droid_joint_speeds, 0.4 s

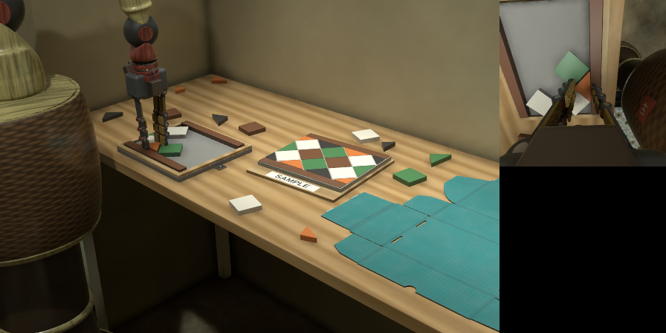R joints 4 5 52 117 2 7 72, 346 -21 45, -1 0 -100, -98 -21 0, 33. Torso joints 287. Base. Camera -207 -1513 709, 44 79 -43, 86 -50 -5

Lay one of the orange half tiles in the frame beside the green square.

[0.00, 0.00, 0.00, 0.00, 0.00, 0.00, 0.00, 0.64, 0.000, 0.000, 0.000, 0.000]
